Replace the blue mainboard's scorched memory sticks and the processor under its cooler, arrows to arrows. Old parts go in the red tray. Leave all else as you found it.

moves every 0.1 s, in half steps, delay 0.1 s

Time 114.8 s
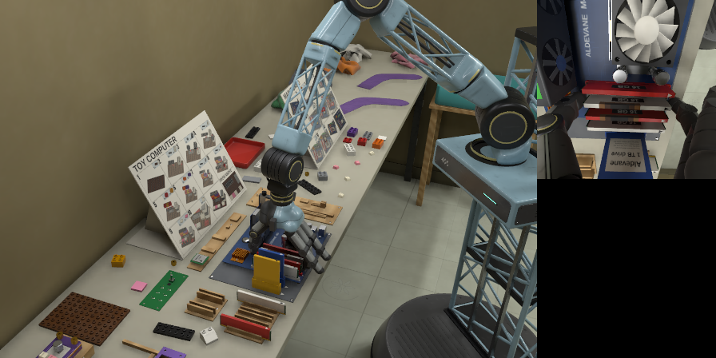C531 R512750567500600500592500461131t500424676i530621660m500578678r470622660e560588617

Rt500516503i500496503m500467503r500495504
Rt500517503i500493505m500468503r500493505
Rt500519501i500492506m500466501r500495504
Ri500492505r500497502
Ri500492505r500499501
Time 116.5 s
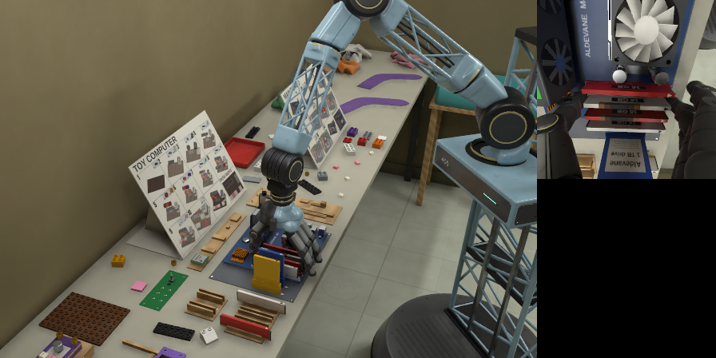C531 R512750567501600500592499461126t500426677i530597675m500575679r470598675e560588617

R499476502r500497501
R499478502
hold
hold
R500500500
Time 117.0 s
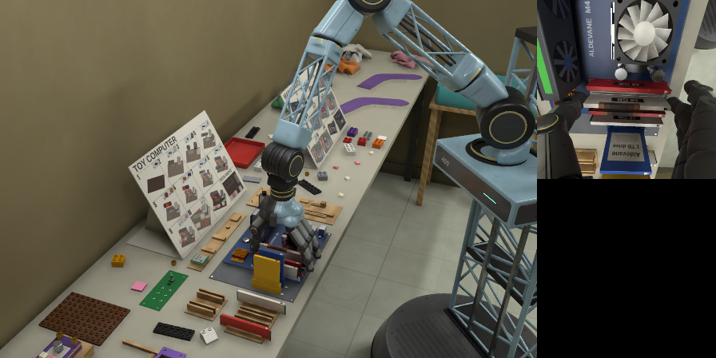C531 R512747567500600500592500461126t500426677i530595677m500575679r470595676e561586617

hold
R500498500
hold
hold
R500492500t500530501i500499500m500448498r500499501
R500486500t500523501i500498501m500458500r500498501
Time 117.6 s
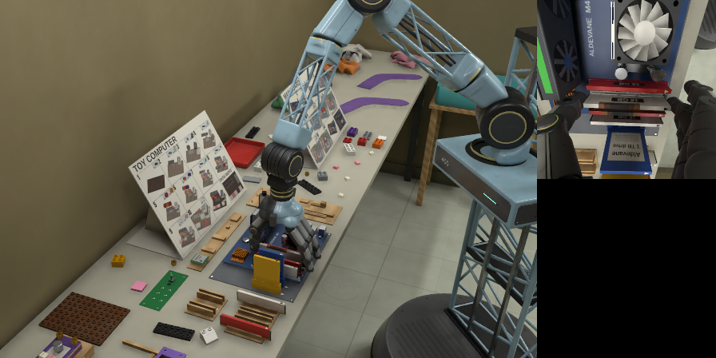C531 R512746567500600500592500461126t500426677i530595677m500575679r470595676e562586618

R501474498t500516502m500468502
R501468498t500513502m500474502r500499500
R500462500t500512502i500500499m500478502
R499460502t500511502i500501499m500482502r500501500
R499466502t500510502m500485502
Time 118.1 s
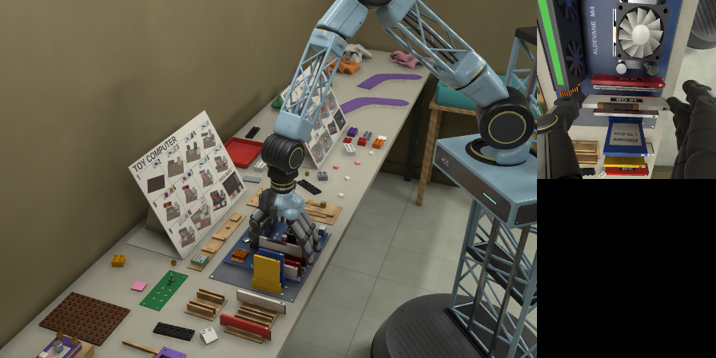C531 R512738567500600500592500461128t500423677i530593677m500574679r470593677e566581619

R500468500t500509502m500486502r500501500
R500450500m500487502
R501426506500502500500t500508501m500488501
R501412526500510500500t500509501m500489501
R501418548500522500500
